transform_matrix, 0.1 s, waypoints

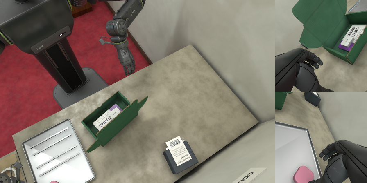R 598 -404 82, 3 2 -100, 85 53 4, 57, tips 13 5 104, 17 74 106, 3 75 105, -11 75 102, -23 77 91. L 409 189 173, 0 0 -100, -95 30 0, 60, tips 13 -3 105, 18 -76 106, 3 -76 105, -11 -76 102, -23 -75 91. Base. Camera 785 -90 950, -28 29 -92, 67 74 3
right matrix: -0.530 0.847 0.033 0.598 0.848 0.530 0.016 -0.404 -0.004 0.037 -0.999 0.082; gripper: 0.057; thumb: 0.013 0.005 0.104; index: 0.017 0.074 0.106; middle: 0.003 0.075 0.105; ring: -0.011 0.075 0.102; little: -0.023 0.077 0.091
left matrix: -0.297 -0.955 0.000 0.409 -0.955 0.297 -0.002 0.189 0.002 0.000 -1.000 0.173; gripper: 0.060; thumb: 0.013 -0.003 0.105; index: 0.018 -0.076 0.106; middle: 0.003 -0.076 0.105; ring: -0.011 -0.076 0.102; little: -0.023 -0.075 0.091
base: 0.000 0.000 0.000

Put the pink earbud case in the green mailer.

right matrix: -0.528 0.849 0.032 0.596 0.849 0.528 0.017 -0.403 -0.003 0.036 -0.999 0.029; index: 0.017 0.073 0.106; little: -0.023 0.076 0.092
left matrix: -0.297 -0.955 -0.001 0.409 -0.955 0.297 -0.005 0.189 0.005 0.000 -1.000 0.173
